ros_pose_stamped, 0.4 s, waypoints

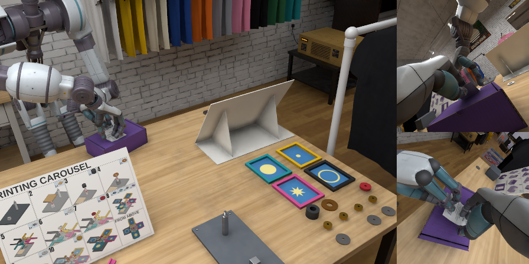R 687 -87 104, -2 -17 -99, 16 97 -17, 29, tips 21 33 153, 30 81 154, 6 83 154. L 624 -63 118, 84 2 -54, -54 -1 -84, 0, tips 22 -50 153, 30 -66 155, 6 -68 154. Base. Camera 1875 -805 907, -58 62 -52, 75 66 -4
right_pose: {position: {x: 0.6874, y: -0.0868, z: 0.1036}, orientation: {x: -0.080, y: -0.993, z: 0.083, w: 0.003}}
right_gripper: {position: 0.0292}
right_thumb: {thumb_x: 0.0214, thumb_y: 0.0326, thumb_z: 0.1529}
right_index: {index_x: 0.0295, index_y: 0.0810, index_z: 0.1539}
right_middle: {middle_x: 0.0058, middle_y: 0.0832, middle_z: 0.1543}
left_pose: {position: {x: 0.6245, y: -0.0625, z: 0.1185}, orientation: {x: -0.624, y: 0.615, z: -0.336, w: 0.344}}
left_gripper: {position: 0.0000}
left_thumb: {thumb_x: 0.0218, thumb_y: -0.0502, thumb_z: 0.1533}
left_index: {index_x: 0.0305, index_y: -0.0655, index_z: 0.1553}
left_middle: {middle_x: 0.0062, middle_y: -0.0682, middle_z: 0.1540}
base: {forward: 0.0000, left: 0.0000, turn_left: 0.000}

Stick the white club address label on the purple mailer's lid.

right_pose: {position: {x: 0.6866, y: -0.0874, z: 0.0985}, orientation: {x: -0.082, y: -0.993, z: 0.085, w: 0.002}}
right_gripper: {position: 0.0310}
right_thumb: {thumb_x: 0.0215, thumb_y: 0.0325, thumb_z: 0.1529}
right_index: {index_x: 0.0304, index_y: 0.0850, index_z: 0.1551}
left_pose: {position: {x: 0.6257, y: -0.0623, z: 0.1188}, orientation: {x: -0.624, y: 0.615, z: -0.336, w: 0.344}}
left_thumb: {thumb_x: 0.0236, thumb_y: -0.0602, thumb_z: 0.1502}
left_index: {index_x: 0.0297, index_y: -0.0570, index_z: 0.1525}
left_middle: {middle_x: 0.0064, middle_y: -0.0650, middle_z: 0.1524}
